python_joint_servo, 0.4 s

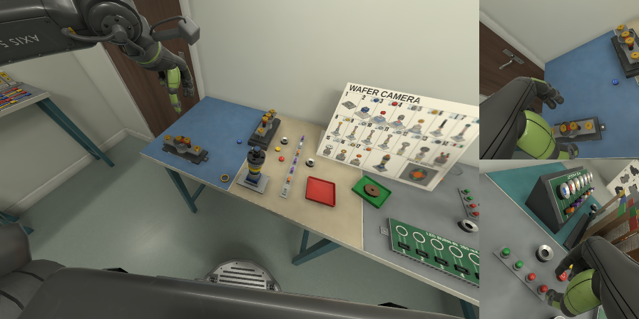R joints 94 77 -113 57 -120 70 -89, 382 -761 68, -1 -4 -100, -16 -99 4, 13, tips 15 27 124, 15 67 125, 6 43 74, -10 40 66, -21 39 59. L joints 132 51 -109 112 -93 75 -119, 481 198 314, 0 0 -100, -100 1 0, 63, tips 15 -7 125, 24 -85 126, 6 -86 126, -10 -41 66, -22 -39 60. Torso joints 431. Base. Head 6 50. Camera 98 6 545, 63 7 -77, 10 -99 0
right.servo_j([1.633, 1.348, -1.975, 1.003, -2.090, 1.220, -1.552])
right.gripper.move(0.013)
right.move_thumb(0.015, 0.027, 0.124)
right.move_index(0.015, 0.067, 0.125)
right.move_middle(0.006, 0.043, 0.074)
right.move_ring(-0.010, 0.040, 0.066)
right.move_little(-0.021, 0.039, 0.059)
left.servo_j([2.303, 0.882, -1.904, 1.949, -1.616, 1.301, -2.082])
left.gripper.move(0.063)
left.move_thumb(0.015, -0.007, 0.125)
left.move_index(0.024, -0.085, 0.126)
left.move_middle(0.006, -0.086, 0.126)
left.move_ring(-0.010, -0.041, 0.066)
left.move_little(-0.022, -0.039, 0.060)
torso.move(0.431)
base.move(0.000, 0.000, 0.000)
head.move(0.101, 0.880)

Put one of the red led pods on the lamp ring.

right.servo_j([1.632, 1.345, -1.975, 1.008, -2.092, 1.223, -1.546])
right.move_middle(0.006, 0.044, 0.073)
left.move_ring(-0.010, -0.040, 0.065)
